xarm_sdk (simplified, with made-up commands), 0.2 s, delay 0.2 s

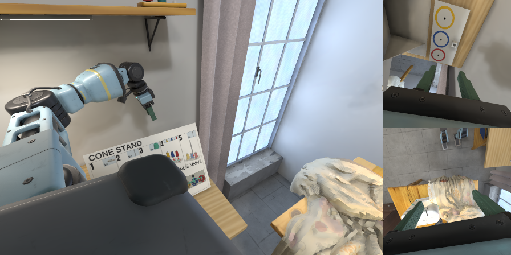R 402 -159 498, 0 0 -100, 0 100 0, 110. L 343 699 264, 23 -3 -97, 12 99 0, 50. Base. Head 53 34. Camera 98 71 637, 50 66 -56, 80 -61 0
right.set_servo_cartesian([401.5, -158.9, 498.0, 179.8, 0.2, 180.0])
right.set_gripper_position(850)
left.set_servo_cartesian([343.5, 698.8, 263.8, -179.9, 13.6, 173.3])
left.set_gripper_position(389)
base.move(0.0, 0.0, 0.0)
head.move(52.7, 34.4)

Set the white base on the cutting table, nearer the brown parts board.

right.set_servo_cartesian([401.6, -159.2, 497.8, 179.8, 0.2, 180.0])
left.set_servo_cartesian([345.9, 715.0, 165.1, -180.0, 14.1, 172.9])
base.move(0.1, -0.1, 0.0)
